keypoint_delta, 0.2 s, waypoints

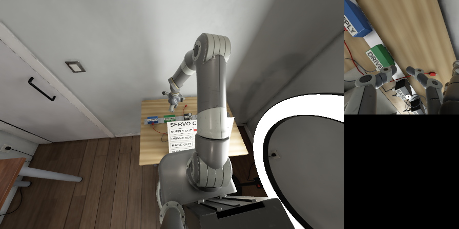R 17 845 590, -2 100 -3, 46 3 89, 23, tips 0 -24 176, 30 124 157, 0 22 178, -30 124 157. Base. Camera 940, 0 85 53, 100 0 0

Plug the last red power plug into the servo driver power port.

R541510528485500522511500486t500500500i500499500m500500500r500500500 B500500500
